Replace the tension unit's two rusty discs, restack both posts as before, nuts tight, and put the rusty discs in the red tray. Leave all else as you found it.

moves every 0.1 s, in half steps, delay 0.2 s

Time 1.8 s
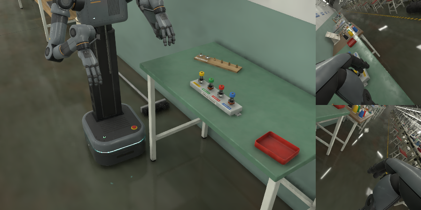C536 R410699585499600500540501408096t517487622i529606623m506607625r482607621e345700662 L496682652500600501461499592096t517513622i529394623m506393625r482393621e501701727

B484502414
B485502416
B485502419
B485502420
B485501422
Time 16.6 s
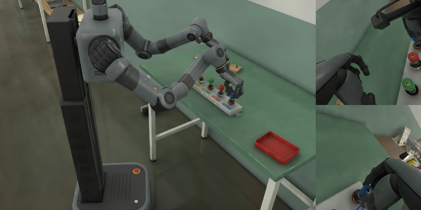C536 R587716570500600500587500451018t516527623i525562625m506560624r487540565e502689520 L573702621500600500401500515024t517482608i526426609m506456575r487460567e478697658

R500498500500446500500t503532488i499483494m500487494r500500497e494500448
R500498500500430500500t502535486i498480493m500486493r500500497
R500498502500416500500t501538483i498478491m500485492r500500497
R500498502502410500500i498477491
R500498502502408500500t500537483r500501498
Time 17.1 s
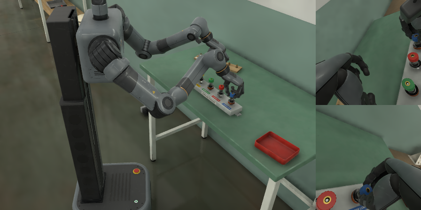C536 R587716570500600499599500489017t520528623i525563625m506558624r487540560e501689509 L573702621500600500401500515024t517482608i526426609m506456575r487460567e478697658

R500498500500412500500t501533486i498479492m500485493
R498500500500416500500t503537483i498477491m500483491r500501499
R498498500500426500500i498478491r500501499
R500498500500438500500r500501499
R500498500500460500500r500501499
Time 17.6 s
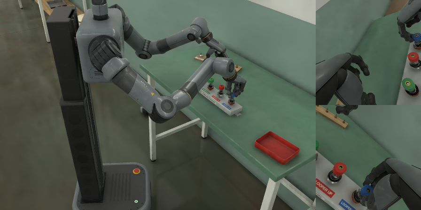C536 R587716570500600500571500570017t516528623i525563625m506560624r487541557e503681496 L573702621500600500401500515024t517482608i526426609m506456575r487460567e478697658

R498498500500484500500
Rt505534486i498480492m500484492
Rt504527490i499483494m500487494r500501500
Rt504526491i499484494
hold
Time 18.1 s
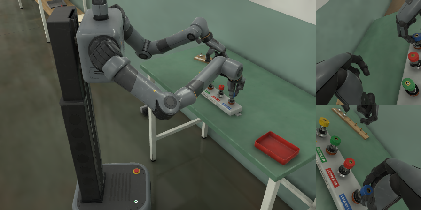C536 R587716570500600500553500585018t516527623i525563625m506561625r486543556e505679496 L573702621500600500401500515024t517482608i526426609m506456575r487460567e478697658

Rt503519494i499488496m500491496
Rt501506499i500497499m500497499
Rt500499500i500501500m500501500
Ri500501500m500501500
Rt500499500i500501500m500501500
Rt500498500i500502500m500502500
R500500500t500495499i501505499m500508499r500499502
Rt501491500i501511499m500514499r500499505
Rt501494500i501508499r500499505
Rt501498500i500504500m500505500r500499505
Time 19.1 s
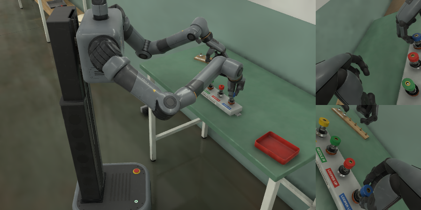C536 R587716570500600500553500585029t516522623i525569625m506568624r486543557e505679496 L573702621500600500401500515024t517482608i526426609m506456575r487460567e478697658

R502500502r500499505
R509498514m500499500r500499504
R518496524r500499503
R525496517
R529498508t500503500
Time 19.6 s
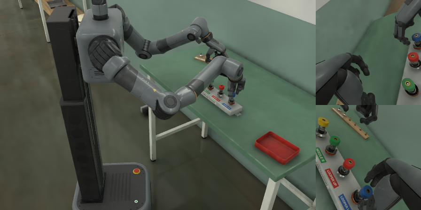C536 R588716571500600500553500585040t517519623i526575624m506576624r487541565e506678497 L573702621500600500401500515024t517482608i526426609m506456575r487460567e478697658

R529498510t499508500
R522500521t500510500
R510500531t501511500
R497500534t503511500 L499500504
R482498531
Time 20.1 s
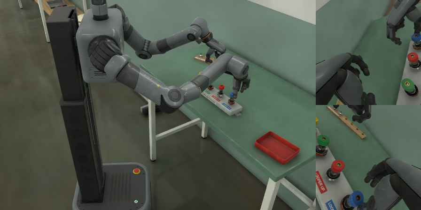C536 R595716575500600500553500585044t514515624i526575624m506575624r487540566e510675505 L573702621500600500401500515024t517482608i526426609m506456575r487460567e478697658

R472498517500500500500t505504500e494506491
R469500502t504499500e490508480 L498498498
R472502488t503496500
R480504480t501493500
R490504469t500491501 L500500498
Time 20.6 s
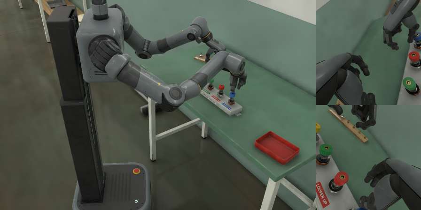C536 R590715580500600500552500585032t518527623i526575624m506575624r487540566e510676504 L573702622500600500401500515024t517482608i526426609m506456575r487460567e478697658

R505502464t498489501 L500500498
R517502467t495488501
R530502473t492489501
R538502483t492493500
R536502501t491501500
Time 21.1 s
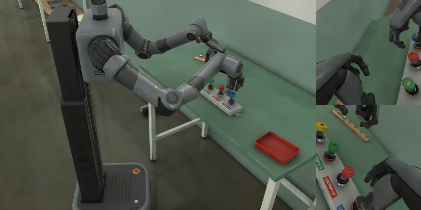C536 R588715576500600500552500585039t525520623i526575624m506575624r487540566e507677500 L572702621500600500401500515024t517482608i526426609m506456575r487460567e478697658

R526502521t493506499 L504504503
R510498531t496507500
R496498532t499508500 L495498505
R482498527t502508500
R473498521t506507500
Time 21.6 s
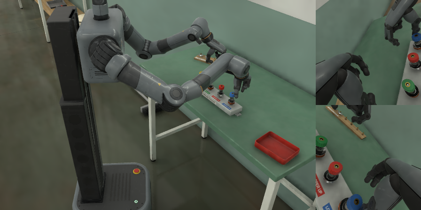C536 R595716576500600500553500585047t511512623i526575624m506575624r487540566e510674505 L573702621500600500401500515024t517482608i526426609m506456575r487460567e479697658

R466500510t509504501
R464504495t509498501
R474504477t508494502 L496496497
R489504465t506491501
R505504462t502490501 L503500494
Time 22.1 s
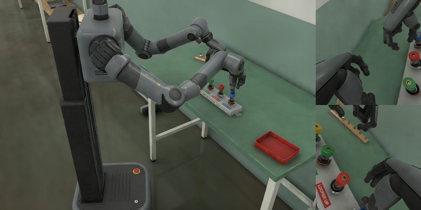C536 R588715580500600500552500586032t516527622i526575624m506575624r487540566e508677502 L572702622500600500401500515024t517482608i526426609m506456575r487460567e478697658

R517504465t498489501
R528504473t495491501 L502502498
R536504483t490494500
R537504499t488500500
R529504518t490507500
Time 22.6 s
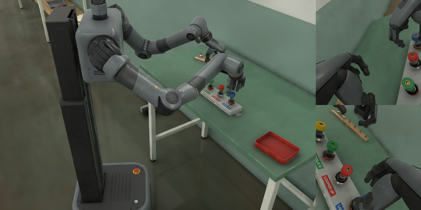C536 R589715575500600500552500585045t528514624i526575624m506575624r487540566e508677500 L572702621500600500401500515024t517482608i526426609m506456575r487460567e478697658

R513500529t494509500 L501502504
R495498534t498510499 L496498507
R482496529t501510499
R471498521t506509500
R466500510t509504501
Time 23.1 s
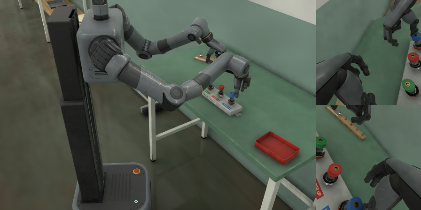C536 R595716577500600500553500585045t509514623i526575624m506575624r487540566e511675505 L573702621500600500401500515024t517482608i526426609m506456575r487460567e478697658

R467502493t509498501
R474504477t507493501 L498498498
R488504467t505491501
R505504462t502490501 L501500494
R512504462t498489501
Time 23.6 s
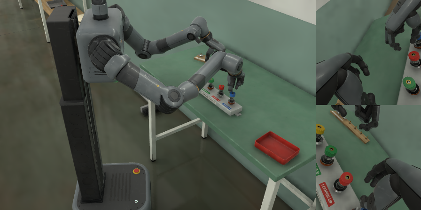C536 R587715579500600500552500586032t520527622i526575624m506575624r487540566e508678501 L572702622500600500401500515024t517482608i526426609m506456575r487460567e478697658

R504502460t495490501 L503502496
R498500461t490493501
R494500476t492498500 L502500498
R497498495t497503500
hold
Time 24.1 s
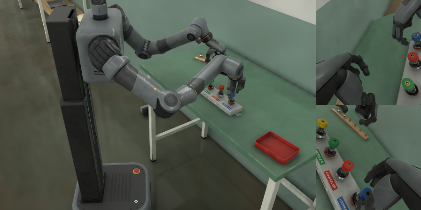C536 R587715571500600500553500585044t520515624i526575624m506575624r487540566e506678497 L573702621500600500401500515024t517482608i526426609m506456575r487460567e478697658

Rt500504500
L499500504
hold
hold
R500500498 L500500498
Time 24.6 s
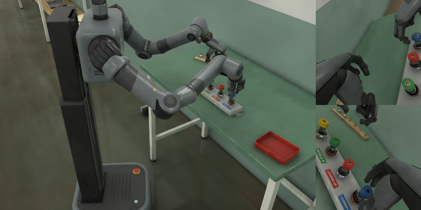C536 R587715570500600500552500585041t516518624i526575624m506575624r487540566e505678496 L573702621500600500401500515024t517482608i526426609m506456575r487460567e478697658

hold
hold
R500500500
R508502512
R516502523
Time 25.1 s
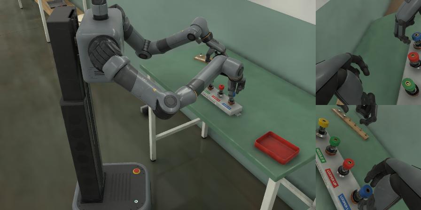C536 R587715570500600500552500585040t516518624i526575624m506575624r487540566e505678496 L573702621500600500401500515024t517482608i526426609m506456575r487460567e478697658

R523502519
R529500510
R529500510t501507499
R523500519t501509499
R511500529t502510499
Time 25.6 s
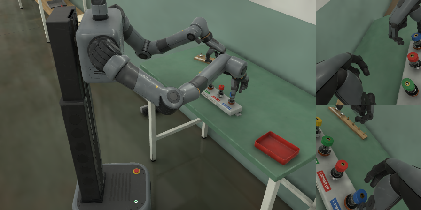C536 R592716573500600500553500585046t516512624i526575624m506575624r487540566e508676501 L573702621500600500401500515024t517482608i526426609m506456575r487460567e478697658

R496498532
R482498529t504508499
R471500525t506506500
R465502511t508501501
R464502495t507495502
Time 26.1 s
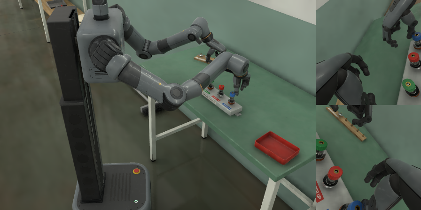C536 R593715580500600500552500586032t514527622i526575624m506575624r487540566e510675506 L573702621499600500401500515024t517482608i526426609m506456575r487460567e478697658

R476504479t504492502
R488504469t502491501e490502469
R503504464t499490501 L501500496
R515504466t496490501 L501500496
R525502474t494491500
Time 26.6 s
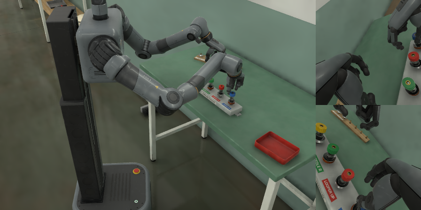C536 R587715577500600500552500585035t524524623i526575624m506575624r487540566e508677501 L573702621500600500401500515024t517482608i526426609m506456575r487460567e478697658

R536502485t489494500
R536504501t488501499
R524502521t493506500 L504502503
R509500528t497506500 L499500506
R496496530t501505500 L495498505
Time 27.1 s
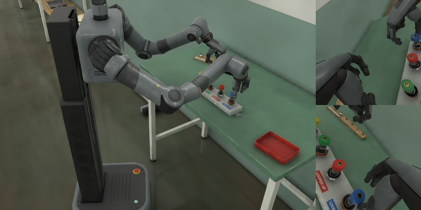C536 R594716573500600500553500585046t515513623i526575624m506575624r487540566e509675502 L573702620500600500401500515024t517482608i526426609m506456575r487460567e479697658

R483498525t504505500
R474502519t506503500
R468504506t508499501
R467504490t506495501 L498498500
R476504475t503493501
